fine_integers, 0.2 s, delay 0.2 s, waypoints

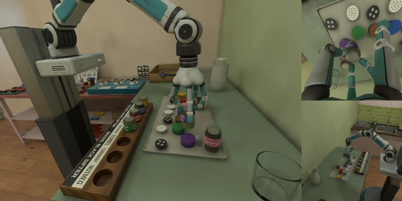R 684 -211 152, 1 0 -100, 95 31 1, 41, tips 0 -27 146, 96 -31 143, 17 24 146, -17 23 146, -100 -33 140. Base. Camera 646 -690 390, -19 90 -40, 98 17 -9
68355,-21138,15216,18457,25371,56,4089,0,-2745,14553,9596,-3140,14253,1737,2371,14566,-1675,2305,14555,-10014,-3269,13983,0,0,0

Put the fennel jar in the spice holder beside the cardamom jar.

63469,-22747,15288,18447,25357,90,2660,0,-941,13647,10106,-3288,13902,775,1065,13879,-735,1012,13834,-10006,-3248,14017,-35,-28,1
